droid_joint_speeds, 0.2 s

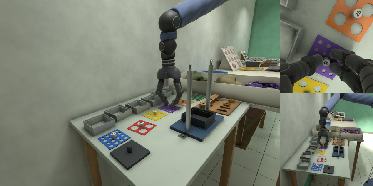R joints 108 46 -126 101 -66 9 -31, 752 -360 33, -4 1 -100, -99 11 4, 13, tips 0 -18 176, 15 17 178, -15 17 178. Torso joints 658. Camera 657 305 286, 34 -90 -29, -94 -33 -6

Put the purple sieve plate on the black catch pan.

[-0.03, 0.00, 0.00, 0.00, 0.02, -0.02, 0.00, 0.97, 0.000, 0.014, 0.000, 0.000, -0.013, 0.000, 0.000, -0.013, 0.000, 0.000]
